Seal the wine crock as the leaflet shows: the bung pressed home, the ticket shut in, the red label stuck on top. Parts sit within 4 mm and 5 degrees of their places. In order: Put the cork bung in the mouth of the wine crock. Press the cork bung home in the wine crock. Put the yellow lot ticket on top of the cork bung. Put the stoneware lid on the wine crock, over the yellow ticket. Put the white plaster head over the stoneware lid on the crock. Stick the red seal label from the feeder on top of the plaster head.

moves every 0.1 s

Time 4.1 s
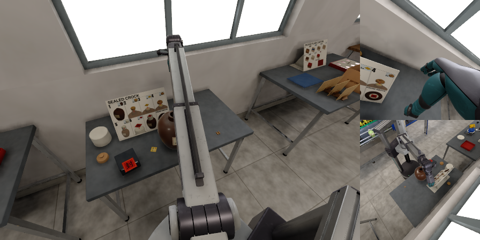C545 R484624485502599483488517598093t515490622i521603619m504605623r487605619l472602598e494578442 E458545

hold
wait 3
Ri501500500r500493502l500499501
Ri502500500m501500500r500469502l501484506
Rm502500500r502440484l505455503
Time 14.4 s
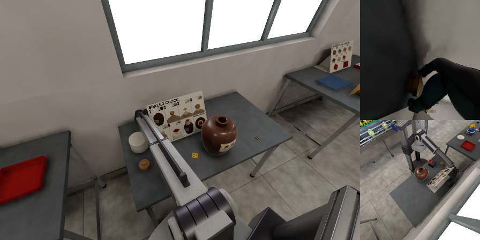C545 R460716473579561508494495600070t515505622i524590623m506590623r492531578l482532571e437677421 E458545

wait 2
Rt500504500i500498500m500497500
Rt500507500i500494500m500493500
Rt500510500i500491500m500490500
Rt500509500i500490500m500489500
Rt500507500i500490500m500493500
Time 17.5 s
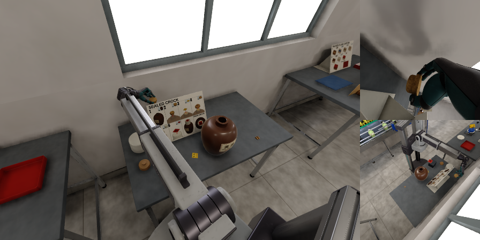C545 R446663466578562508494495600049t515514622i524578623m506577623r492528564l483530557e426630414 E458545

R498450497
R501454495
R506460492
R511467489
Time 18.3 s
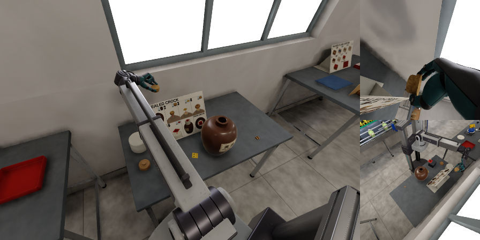C545 R457634456578561508494494600049t515514622i524578623m506577623r492528564l483530557e436605403 E458545

R540501473
R542504472
R543505472
R543506472
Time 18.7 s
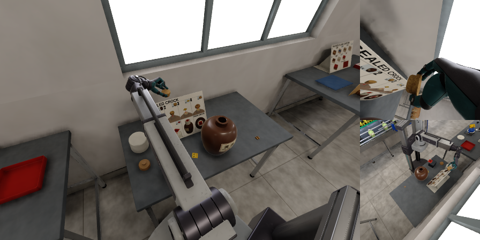C545 R476635443578561509493494600049t515514622i524578623m506577623r492528564l483530557e454607390 E458545

R542506472
R541505472
R531503479
R514502491
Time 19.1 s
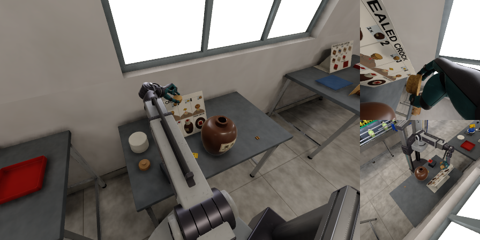C545 R494637432578561509493494600049t515514622i524578623m506577623r492528564l483530557e469609377 E458545

hold
hold
hold
hold
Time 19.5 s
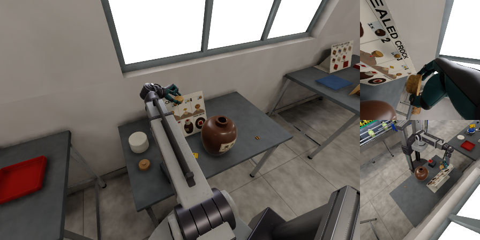C545 R494638432579561508494495600049t515514622i524578623m506577623r492528564l483530557e470609377 E458545

hold
hold
B498499500
B490496500
B479491500
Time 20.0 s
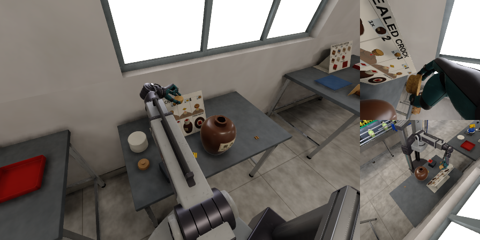C545 R497635434579561508494495600049t515514622i524578623m506577623r492528564l483530557e472606380 E458545

B468485500
B459481501
B452478501
R501499500 B447476500
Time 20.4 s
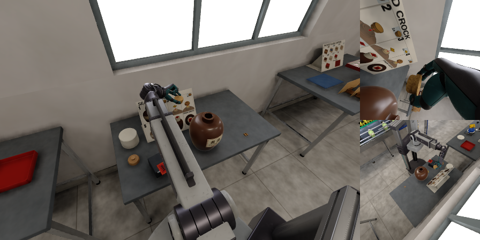C545 R505637432579561508494495600049t515514622i524578623m506577623r492528564l483530557e477608379 E458545

B444475500
Rt502520496 B443474501
B444475501
B448477500
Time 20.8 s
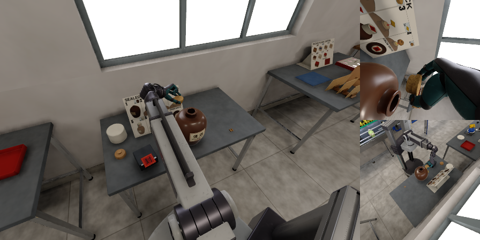C545 R496636431579561507495495600049t516514622i524578623m506577623r492528564l483530557e468608378 E458545

B454479500
B462483501
B472487501
B483492500
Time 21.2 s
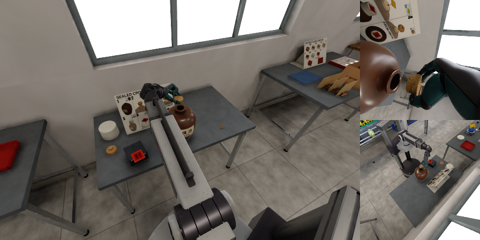C545 R494637437579561508494494600049t516514622i524578623m506577623r492528564l483530557e468609383 E458545

hold
hold
hold
hold
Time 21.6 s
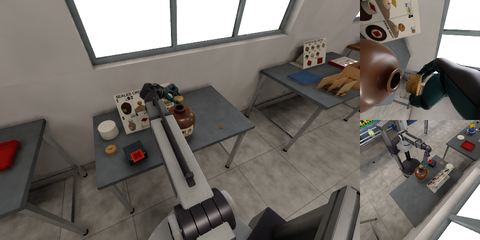C545 R494638437579561508494495600049t516514622i524578623m506577623r492528564l483530557e469609383 E458545

hold
hold
R500502501
R502513502t500521495m500489497
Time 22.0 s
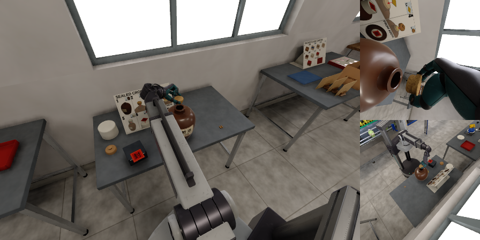C545 R494639437579561508494494600049t516514622i524578623m506577623r492528564l483530557e469609383 E458545

R504525502
R503526502
R501521501
R500515501
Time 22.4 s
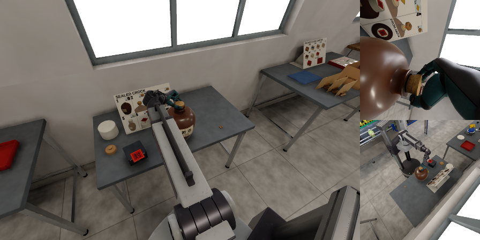C545 R495649437579561508494495600049t515514622i524578623m506577623r492528564l483530557e470618383 E458545

R500511501
hold
R500503501
Rt502520496
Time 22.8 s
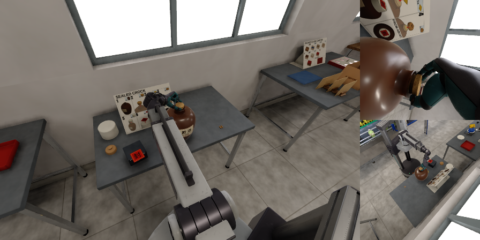C545 R495651438579561508494495600049t515514622i524578623m506577623r492528564l483530557e470620383 E458545

hold
hold
R500501500
R500502500t502516497i499491499m500491498
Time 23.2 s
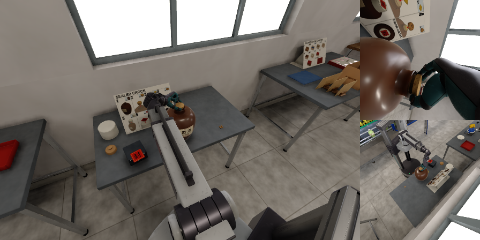C545 R495651437579561508494495600049t515514622i524578623m506577623r492528564l483530557e470620383 E458545

Rt500505500i500497500m500497500r500500499
Rt499500500i500501500m500501500r500500501
Rt499499500r499500500
Ri500501500m500501500r500500499
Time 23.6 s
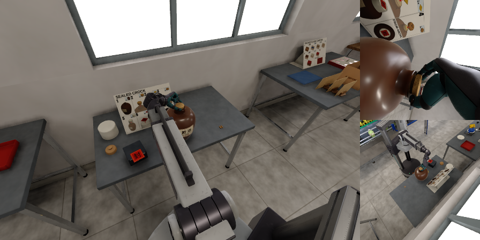C545 R495651437579561508494494600052t515512622i524580623m506579623r492528565l483530557e470620383 E458545

Rt500499500i500501500r500500499
Rt500497500i500503500m500503500
Rt500494499i500508499m500509499r500500503l500500502
Ri500509499l500500505
Rt500498500i500508500m500505500r499502508l499501510
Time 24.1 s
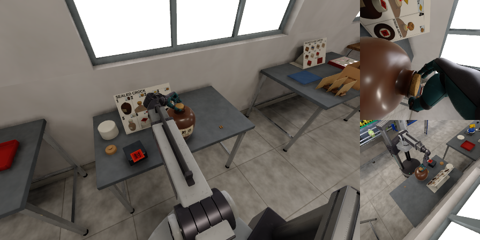C545 R495652437579561508494495600065t515507622i524587622m506586623r493528567l483530559e470620383 E458545

R500500501500500501500t500501500i500502500m500501500r499502507
R500496501501499506500i500498500r499501505l500501505
R500493500501498512500r500501503l500501502
R501491500502498515500r500501503l500501502
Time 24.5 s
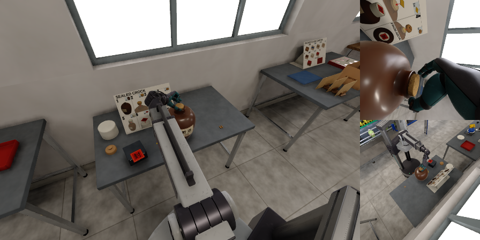C545 R495650437572568510493493600065t515508622i524588623m506587623r492530575l482531567e473617382 E458545

R502489500502498517500l500501502
R502490500502498518500l500501503
R502491499502498519500
R503492497501499519500
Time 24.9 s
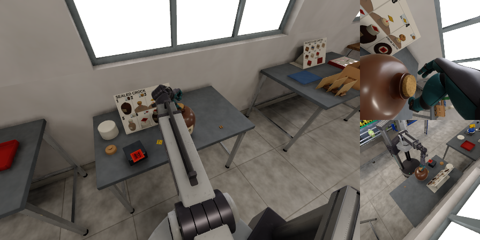C545 R495646437551585514493488599065t515508622i524587622m506587623r492531578l482532570e483609379 E458545

R503495495499500518500
R502497492496500517500
R502500489495501517500
R503501489494502518500
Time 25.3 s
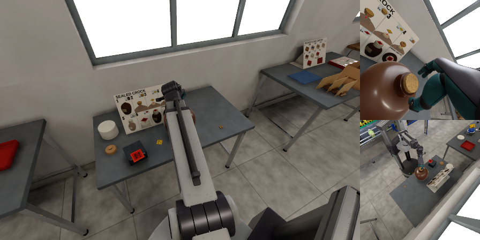C545 R496645433526596509496491600065t515508622i524587622m506587623r492531578l482532570e493603377 E458545

R503501489494501518500
R502500490495501516500
R502500491495501513500
R501501495497501508500
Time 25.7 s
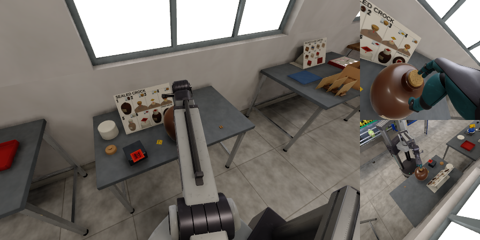C545 R496646428502600501499499600065t515508622i524587622m506587623r492531578l482532570e503601376 E458545

hold
hold
hold
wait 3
R500501501
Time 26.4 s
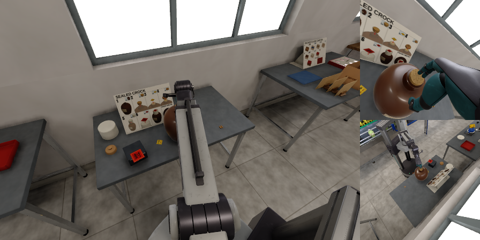C545 R496646428500600500500500600065t515508622i524587622m506587623r492531578l482532570e504601375 E458545

hold
hold
hold
R499505500
R499509501
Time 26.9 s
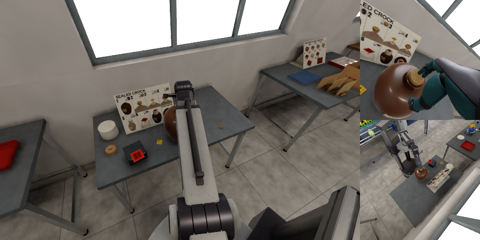C545 R497647428500600500500500600065t515508622i524587622m506587623r492531578l482532570e504602375 E458545

R499509501
R499507501
R499508500
R500509500
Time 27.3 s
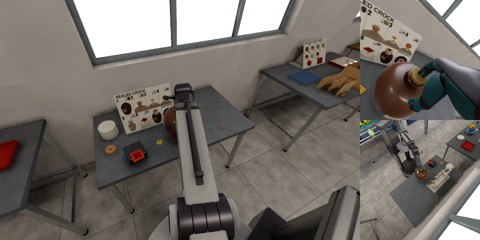C545 R496649428500600501500499600065t515508622i524587622m506588622r492531578l482532570e503605375 E458545

R500509501m501499501
Rm501499502
hold
hold
hold
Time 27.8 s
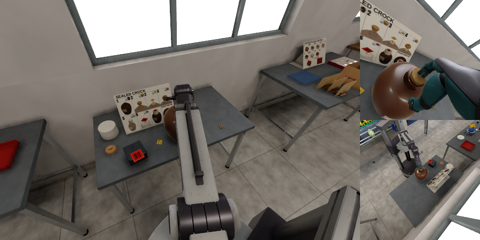C545 R496649428500600503500497600064t515508622i524587622m506587622r492531578l482532570e503605375 E458545

R499501500m500500502
R499494503m500500503
R498493516
R497496526m500499500
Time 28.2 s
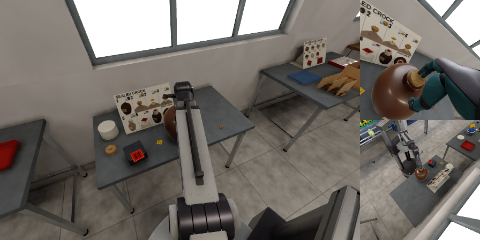C545 R499647426500600501500499600064t515508622i524587622m506587624r492531578l482532570e506602374 E458545

R497503523m500500498
R498508514
R499510506
R499510501
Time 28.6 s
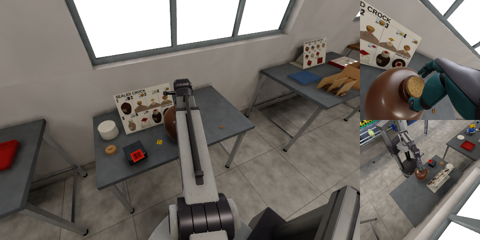C545 R495650437500600500500500600064t515508622i524587622m506587623r492531578l482532570e503604385 E458545

R499507500
hold
hold
Rt500501500i500494500m500498500
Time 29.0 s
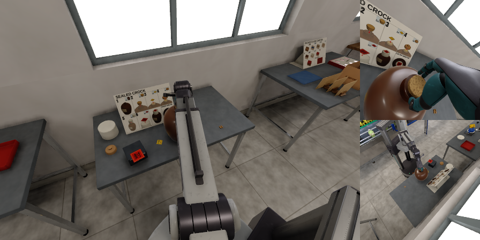C545 R495652437500600500500500600064t515508622i524587622m506587622r492531578l482532570e503606385 E458545

Rt500504500i500491500m500495500
Rt500507500m500492500
Rt500510500i500493500m500490500
Rt500509500i500499500m500495500
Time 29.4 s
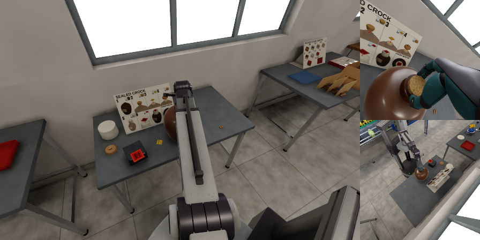C545 R495652437500600500500500600052t515513622i524579623m506581623r492531578l482532570e503606385 E458545

Rt501500500i500498500m500499500
Rt501504499i499495500m500496499r500499498l501500499
Rt500505499i499494500r500499496l501499497
Rt500509499i499492500m500493499l501499496
Rt500510499i499492500m500493499r500499496l501499496
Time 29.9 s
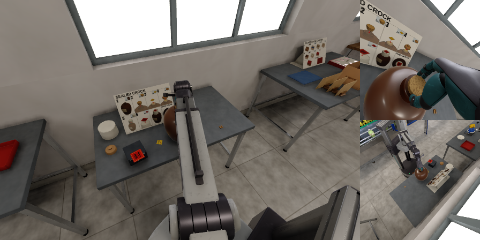C545 R495652437500600500500500600051t515514622i524579623m506580623r492530574l482531566e503606385 E458545

Rt500511498i499491499m500493499r500499496l501500496
Rt500512498i499490499m500493499r500499496l501500496
R500499500t500514498m500492499r500499496l501500497
R500497500t500515497i499489499r500499496l501500497
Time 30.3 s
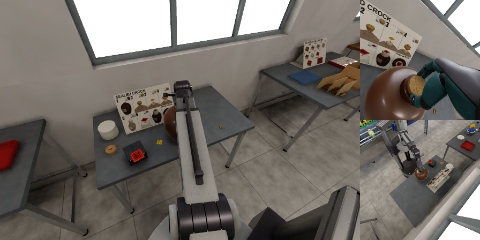C545 R495652437500600500500500600050t515514622i524578623m506579623r492529570l483531562e503606385 E458545

Rt500516497m500491498r500499496l501500497
Rt501517497i499488499m500490498r500500496
hold
Rt500517497r500500497l500500498
R499498500
hold
Rr500501498
hold
Rt500513498i499491500m500493499r500500499
Rt500505500i500497500m500498500
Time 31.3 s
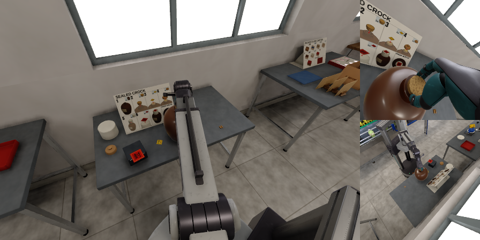C545 R495651437500600500500500600050t515514622i524578623m506579623r493529564l483531557e503606385 E458545

Rt500499500i500501500m500501500r500499501
hold
Rt500499500
Ri500501500m500501500
Rt500497500i500503500m500503500
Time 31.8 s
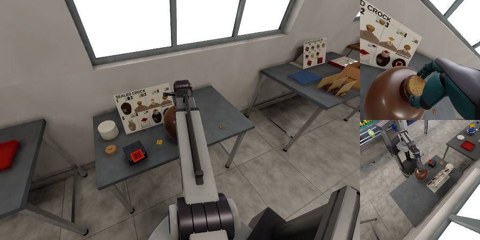C545 R495651437500600500500500600054t515512622i524580623m506581623r493528565l483531557e503605385 E458545

Rt500494500i500508500m500507500r500500503l500500504
Rt500494500i500508500m500508500r499501506l500500505
Rm500505500l500501509
Rr499503506l500501506
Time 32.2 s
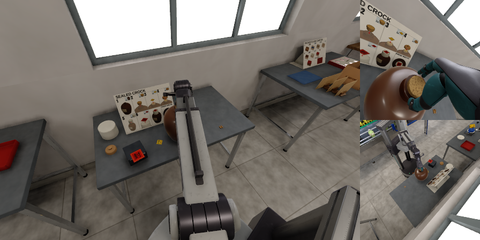C545 R495651437500600500500500600068t515506622i524589623m507589623r492529571l483531562e503605385 E458545

Ri499500500r499502505l499501505
R500498501t500501500r500501503
R500489501r500501503l500501502
R499480501l500501504
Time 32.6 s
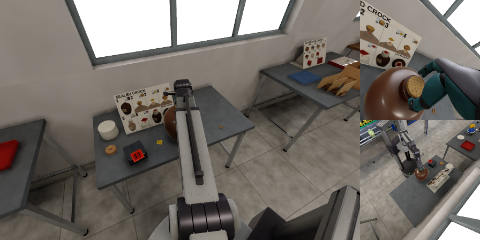C545 R495649437500600500500500600068t515506622i523589623m507589623r491531576l482532567e503603385 E458545

R499475501
R499477500r500500501
R499486500
hold
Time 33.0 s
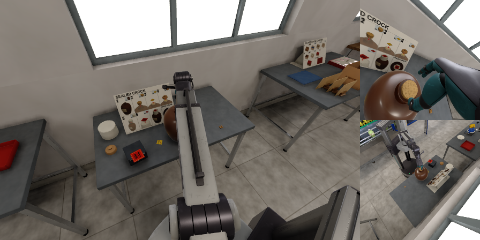C545 R495640437500600500500500600068t515506622i523589623m507589623r491532578l481533570e502596385 E458545

hold
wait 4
Rt500499500i500501500m500499499
Rt500496500i498505499m499490499
Rt500490500i495510497m498472490
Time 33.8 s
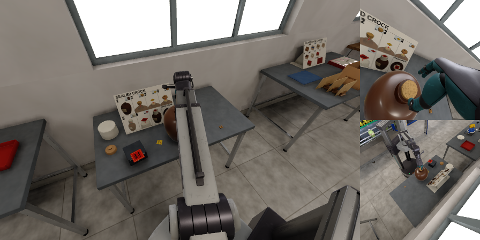C545 R495640437500600500500500600068t515505622i523590623m506586623r491532578l481533570e502596385 E458545

Rt500487500i494512497m499460480
Rt500488500i495509497m500464471
Rt500493499i497505498m502477476
Rm501492490
